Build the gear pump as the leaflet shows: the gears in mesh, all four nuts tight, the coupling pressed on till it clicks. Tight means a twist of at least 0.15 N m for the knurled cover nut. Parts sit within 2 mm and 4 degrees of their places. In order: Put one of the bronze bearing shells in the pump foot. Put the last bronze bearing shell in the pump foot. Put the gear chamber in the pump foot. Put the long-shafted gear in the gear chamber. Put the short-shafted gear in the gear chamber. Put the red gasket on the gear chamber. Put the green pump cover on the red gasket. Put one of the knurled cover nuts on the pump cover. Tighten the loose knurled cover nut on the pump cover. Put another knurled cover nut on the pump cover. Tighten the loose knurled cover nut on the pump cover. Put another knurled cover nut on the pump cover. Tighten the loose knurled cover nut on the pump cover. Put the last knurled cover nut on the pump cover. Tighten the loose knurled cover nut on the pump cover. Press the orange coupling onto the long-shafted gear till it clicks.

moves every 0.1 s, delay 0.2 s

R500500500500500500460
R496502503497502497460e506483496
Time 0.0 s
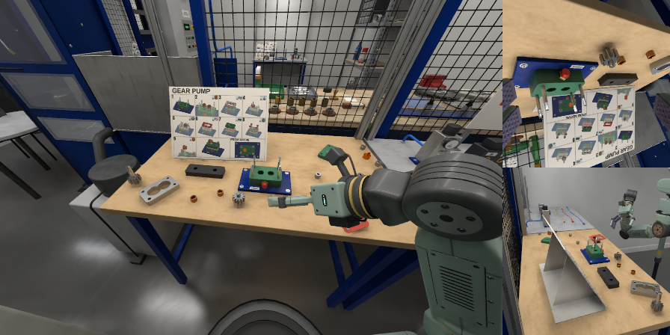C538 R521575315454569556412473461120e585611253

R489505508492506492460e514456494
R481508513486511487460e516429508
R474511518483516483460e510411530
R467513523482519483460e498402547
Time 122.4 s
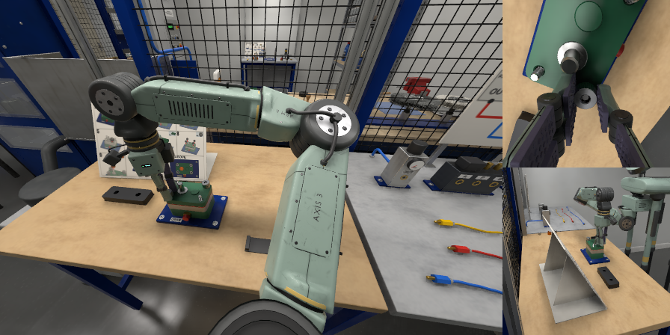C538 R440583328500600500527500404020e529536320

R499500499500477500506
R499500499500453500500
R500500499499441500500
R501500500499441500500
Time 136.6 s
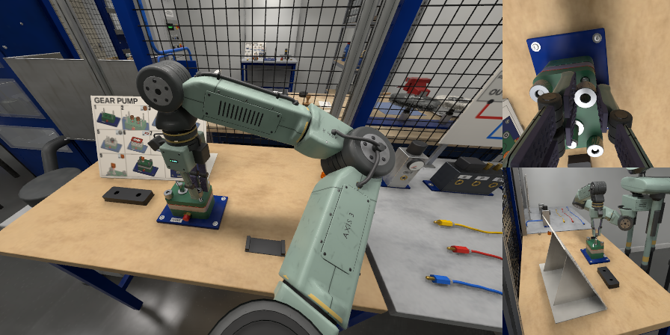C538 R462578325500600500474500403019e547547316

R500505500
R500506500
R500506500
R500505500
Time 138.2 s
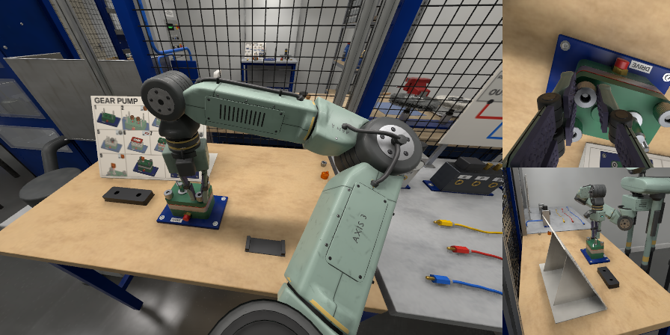C538 R462582325500600500400500493020e549540311

R501501501500558500500e500503502
R501501501500558499500e500500500
R501501501500559499500e500498499
R501501501500558500500e500501500
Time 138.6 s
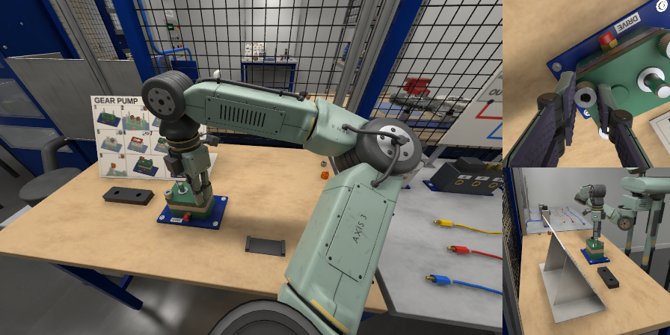C538 R462582325500600500427500569020e549540311

R501501501500559500500e501502501
R501501500500559500500e500500500
R501501500500559499500e500499499
R501501500500559499500e500501500
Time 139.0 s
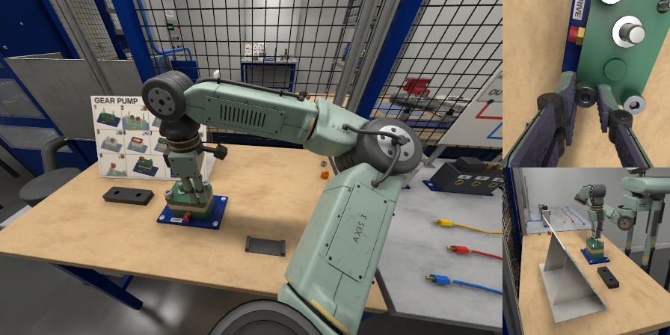C538 R462582325500600500501500600020e549540311

R501501500500558500500e501497497
R501501500500558500500e501495497
R501501500500558500500e501499499
R501501500499558500500e500502501
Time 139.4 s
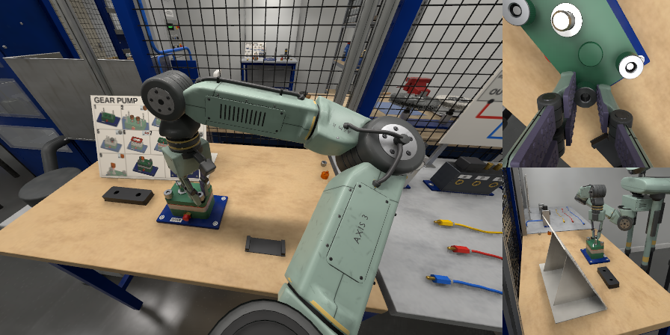C538 R462582325500600500575500566020e549540310

R501501500499559500500e500501500
R500501500500559500500e500498499
R500501500500558499500e499501501
R500501500500557500500e499506504
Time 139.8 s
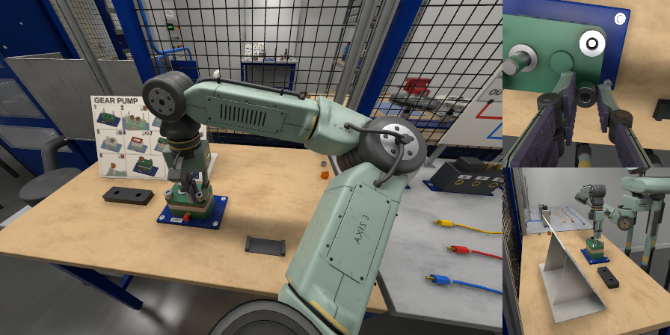C538 R462582325500600500599500488020e550539310

R500501500500558500500e500497498
R500501500500558500500e500493496
R500501500500554500500
R500501500500535500500e500490493
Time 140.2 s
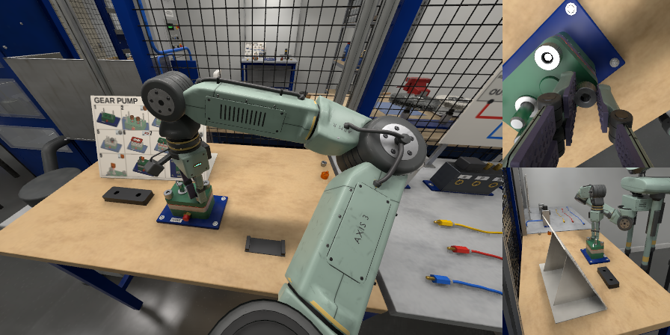C538 R462582325500600500558500419020e550539310

hold
hold
hold
R500500500500500500500
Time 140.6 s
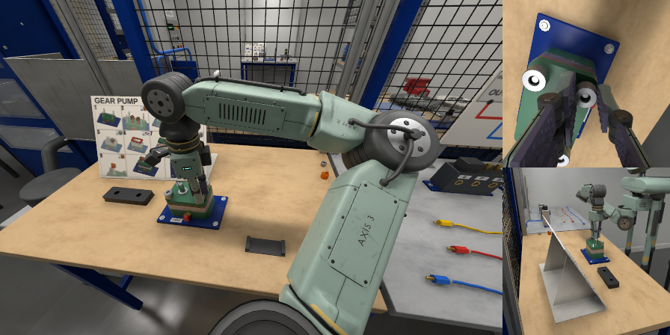C538 R462582325500600500521500402020e550536308

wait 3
R500500500500476500514
R500501500500452500506
R500501500500440500500
R500501500500439500500e494527518
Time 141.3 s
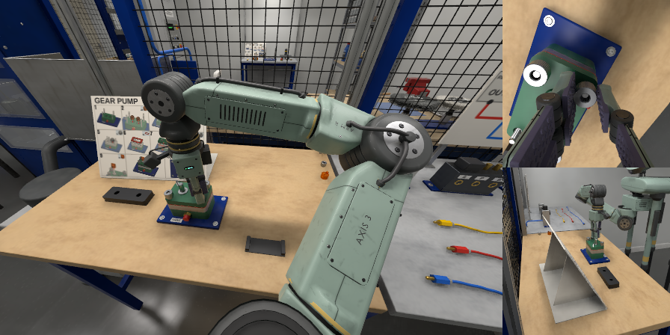C538 R462582325500600500540500409023e550538309

R500500500500440499500e496513509
R501500501500441499500e499502502
R500500501500439500500e501496498
R500500500500440500500e501498499
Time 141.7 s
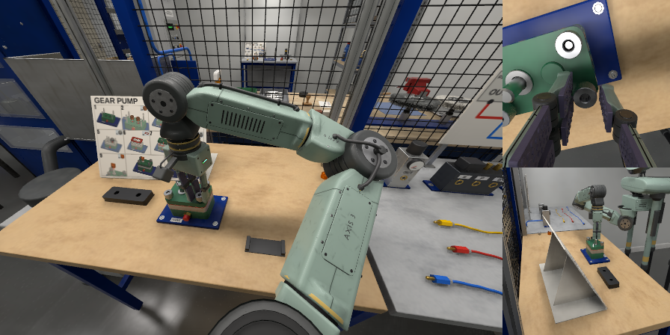C538 R462582325500600500596500472026e548548316

R500500500500439500500e500502501
R500500501500439500500e500500500
R500500501500440500500e500500500
R500500500500440500500e499503502
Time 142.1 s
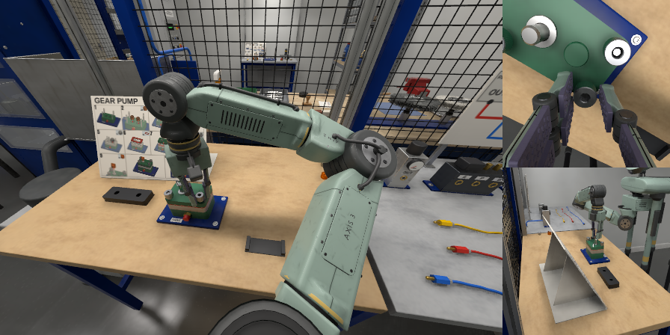C538 R462582325500600500584500554026e548548316

R500500500500440500500e500502501
R499500501500440500500e501496498
R499500500500439500500e501496498
R499500500500439500500e500501501
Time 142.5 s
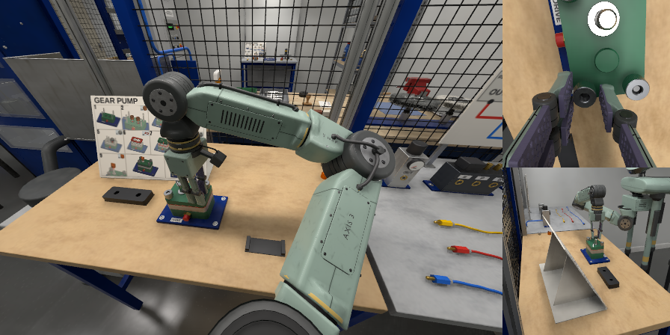C538 R462582325500600500515500599026e548549316

R500500500500440501500e501501500
R500500500500440501500e502500499
R500500499500440500500e499501501
R499500500501441500500e498502502
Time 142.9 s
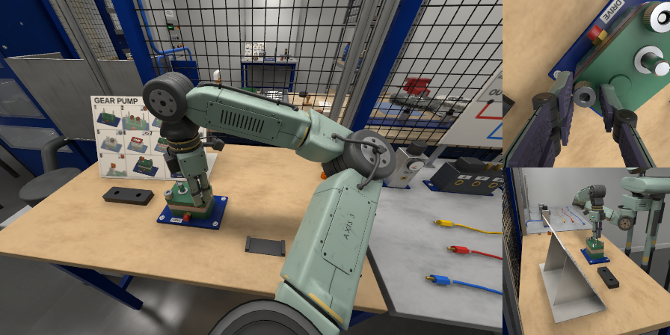C538 R462582326500600500434500575026e548548316

R499500500500440500500e498500501
R500500499500440500500e500496498
R500500499500439500500e500498499
R500500500500440501500e501501500
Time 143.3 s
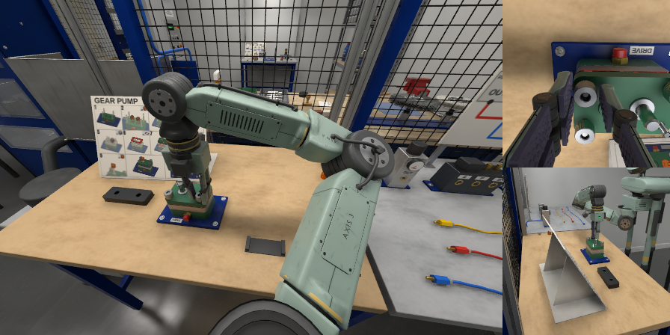C538 R462582325500600500400500500026e548549317

R500500500500439501500e499505502
R500500500500444500492e499505503
R500500499500462500500
R500500500500486500500
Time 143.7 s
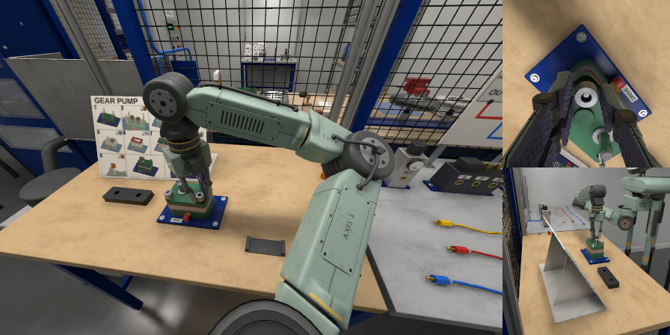C538 R462582325500600500434500425026e548549317

R500500500500519500500e503487492
R500500501500545500500
R500500501500558500497e506468479
R500501501500560500497e503479486
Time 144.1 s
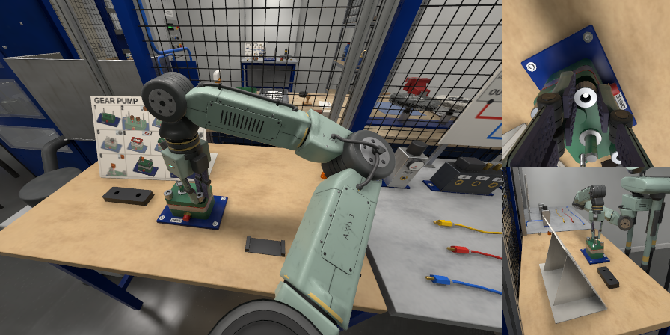C538 R462582325500600500437500423020e548549316

R500501501500561499497e501489493
R500500501500562499500e499497499
R500500501500561499500e500498499
R500500501500561500500e500500500
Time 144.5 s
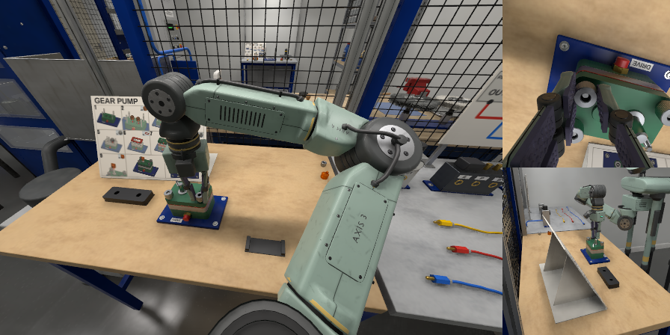C538 R462582325500600500400500497020e549540311

R501500501500561500500e500503502
R501500501500560500500e500501500
R501500501500560500500e500500500
R501500500500560499500e500500500
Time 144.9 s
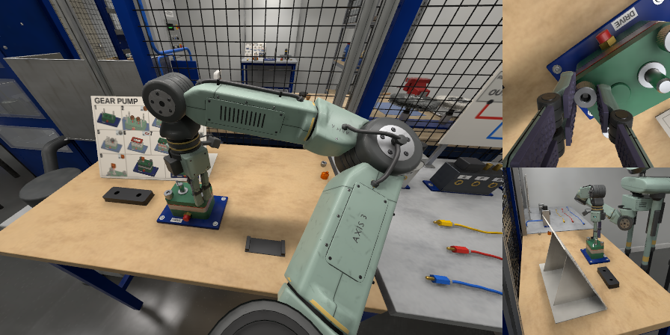C538 R462583325500600500433500574020e549540311

R501500500500560499500e499501501
R501500500500560500500e500498498
R501500500500562500500e501499499
R501500500500560500500e500500500
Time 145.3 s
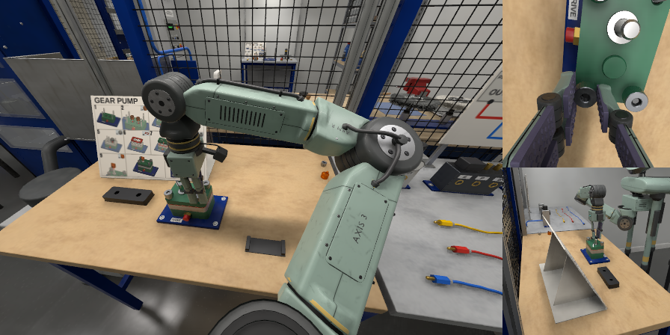C538 R462582325500600500512500599020e549540311

R501500500500561499500e499501501
R500500500500561500500e499502502
R500500500500560500500e500499499
R500501500500561500500e500499499
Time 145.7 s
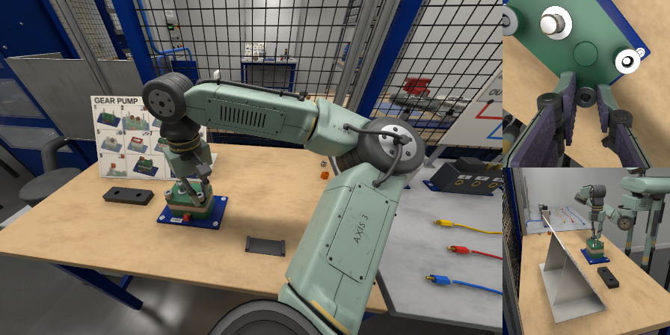C538 R462582325500600500583500555020e550540310

R500501500500560500500e500501501
R500501500500561500500e500502502
R500501500500560500500e500502501
R500501500500562500500e500498498
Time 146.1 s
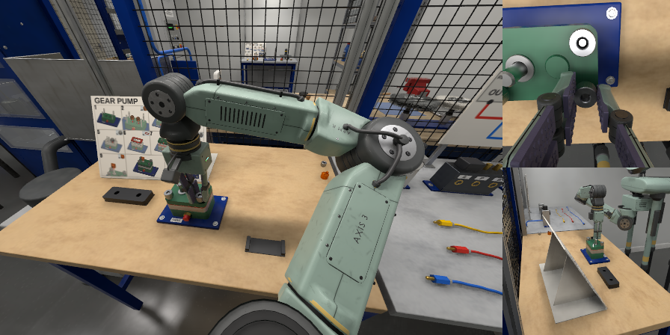C538 R462583325500600500596500473020e550540310

R500501500500560500500e500492494
R500501500500557500500e500490494
R500501500500536500500
R500500500500515500500
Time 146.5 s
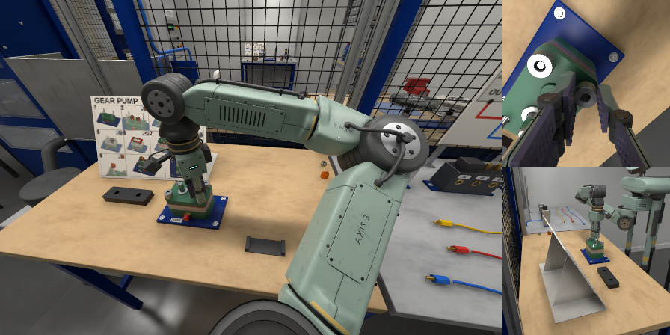C538 R462582325500600500542500409020e550538310

hold
hold
R500500500500476500506
R500500500500452500500
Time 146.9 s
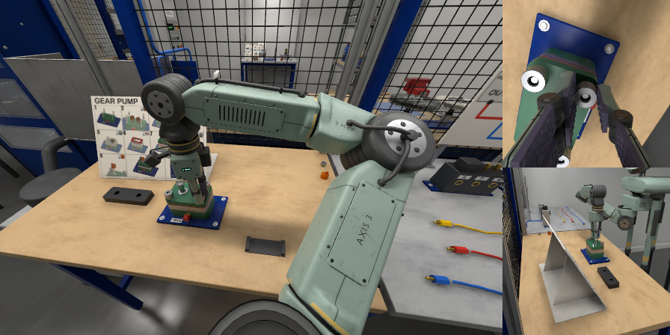C538 R462583325500600500520500402020e550537308

R500501500499440500500
R501501501500440500500e496523514
R500500500500439500500e497512507
R501500500500440500500e499503502
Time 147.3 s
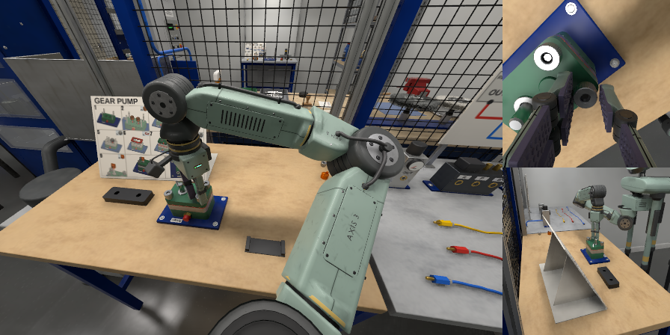C538 R462583325500600499575500434026e549546314

R500500500500440500500e499499500
R500500501500441500500e501496498
R500500500500439500500e500500500
R500500500500440500500e501500500
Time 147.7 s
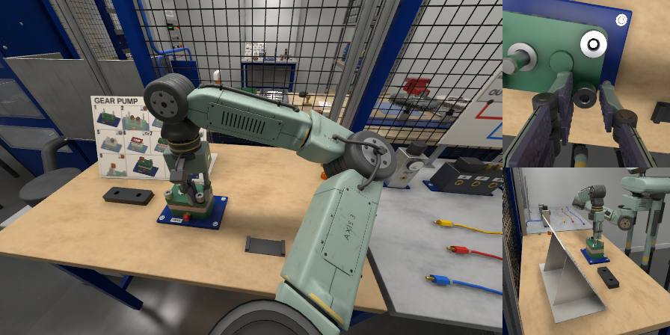C538 R462583325500600500599500513026e548549316

R500500500500439500500e500499500
R500500501501439500500e499501501
R499500501500439500500e499503502
R499500501500440500500e500500500
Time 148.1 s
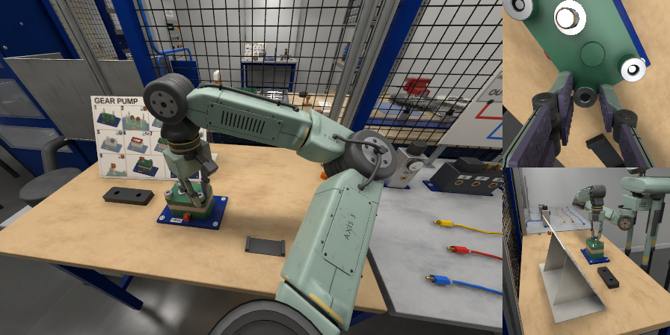C538 R463583325500600500554500584026e548548316

R499500500500439500500e501495497
R500500500500439500500e501498499
R500500500500439500500e500502501
R499500500500441500500e500499500
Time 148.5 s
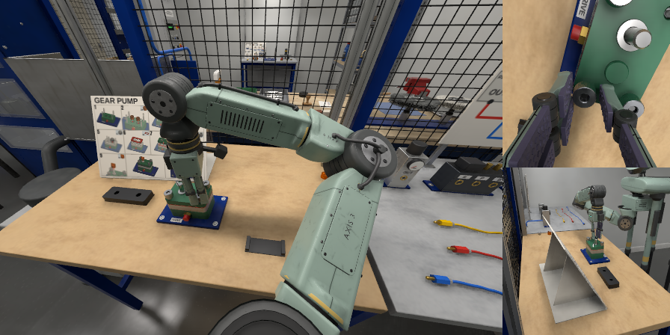C538 R462583326500600500472500596026e548548316

R499500499500441500500e500500500
R500500499500440500500e500503502
R500500500500440501500e500503501
R500500500500439501500e501499499
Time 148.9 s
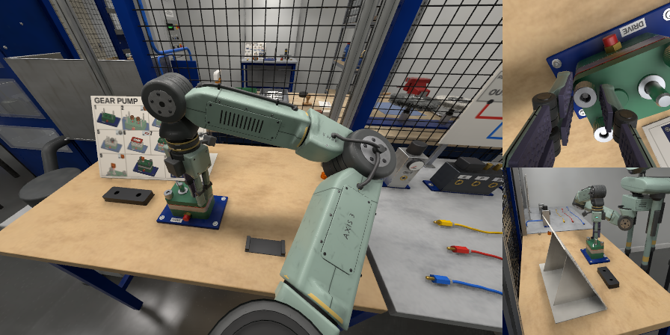C538 R462583325500600500409500542026e548548316

R500500500500439500500e500502501
R500500499500440500500e499501501
R499500500500440500500e499499500
R500500500500444500491e499503502
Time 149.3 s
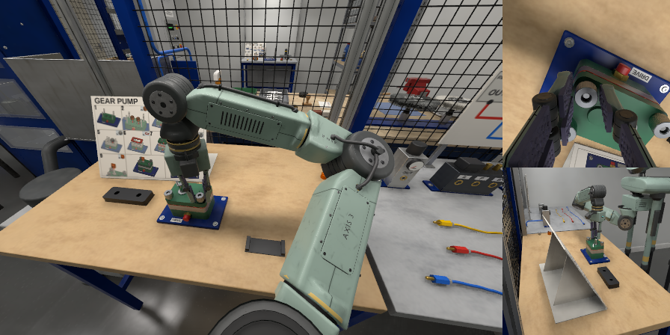C538 R462583325500600500409500458026e548549317

R500500499500463500500
R500500500500487500500
R500500500500519500500e503489493
R500500501500545500500
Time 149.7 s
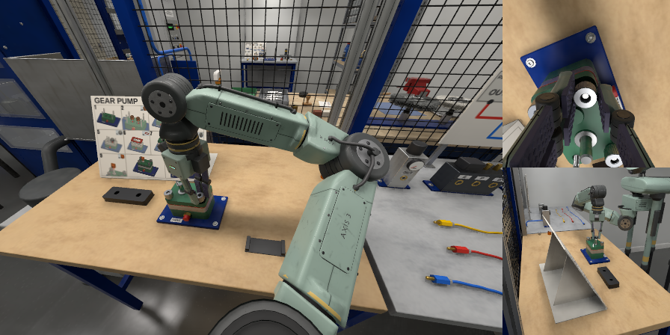C538 R462583325500600500453500412020e547551318

R500500501500559500500e507468479
R500500501500561500500e504475484
R500500501500560500500e501489493
R500500501500559499500e500496498
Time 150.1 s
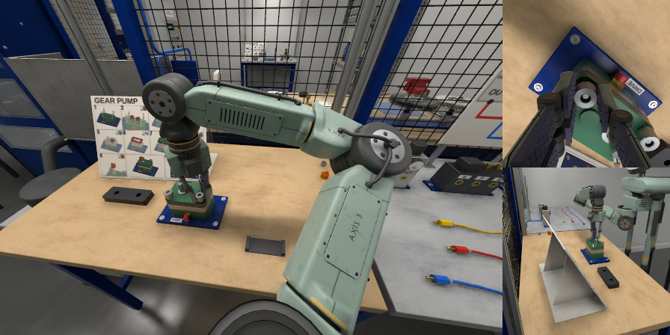C538 R462583325500600499410499456020e549543313

R500500501500560499500e499498499
R500500501500561499500e500502501
R500500501500562500500e500502501
R501500501501560500500e501497498
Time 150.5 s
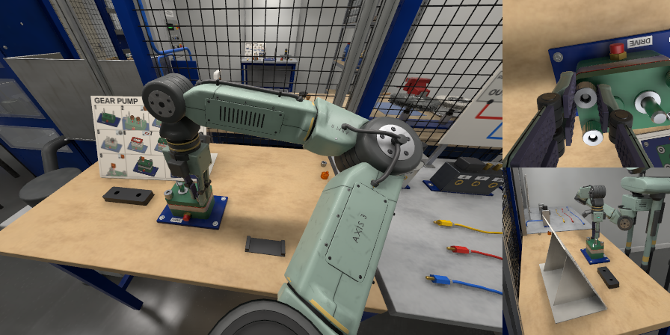C538 R462583325500600499408500539020e549540311

R501500501501562500500e501497498
R501500501500560499500e499502502
R501500500500560500500e499501501
R501500500500560500500e500501500
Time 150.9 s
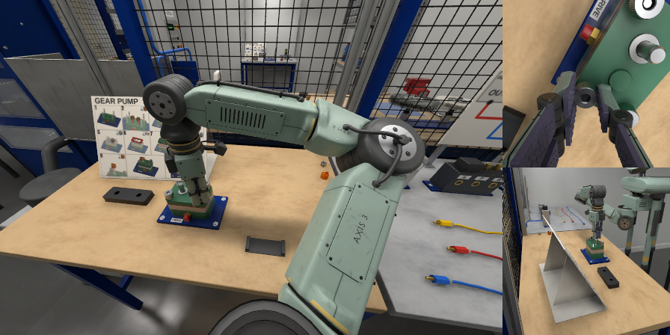C538 R462583325500600500471500596020e550540310

R501500500500561500500e500499499
R501500500500560500500e499500500
R500500500500561500500e500498499
R500500500500561500500e500500500
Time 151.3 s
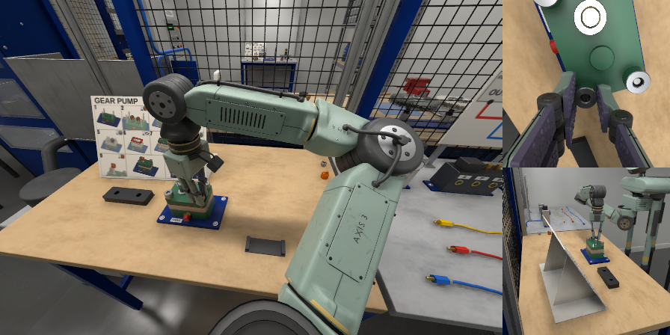C538 R462583325500600500552500585020e550540311

R500500500499561500500e500499499
R500500500500561500500e500500500
R500500500500560500500e500503502
R500500500500560500500e500500500
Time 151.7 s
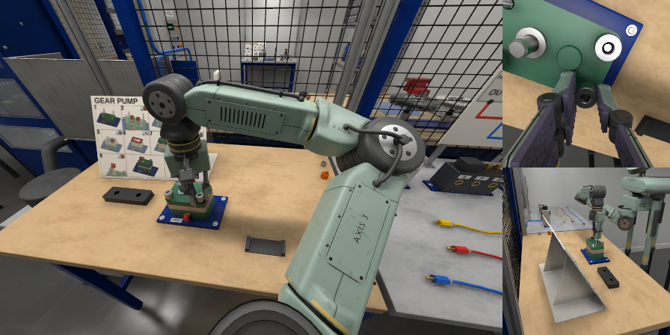C538 R462583325500600500599500514020e550540310

R500500500500561500500e500499499
R500500500500560500500e500500500
R500500500500561500500
R500500500500556500500e500490494
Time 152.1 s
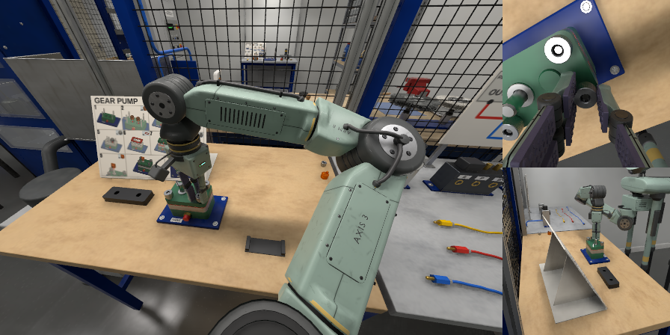C538 R462583325500600500575500434020e550540310

R500500500500537500500e499498499
R500500500500514500500
hold
R500500500500500500500
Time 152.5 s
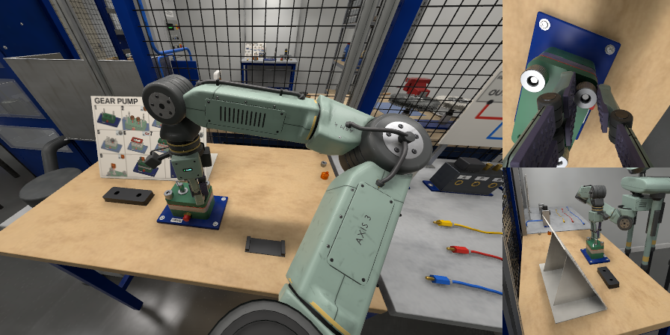C538 R462583325500600500521500402020e550538309

R500500500500496500506
R500500500500475500500
R500500500500452500500
R500500500500440500500
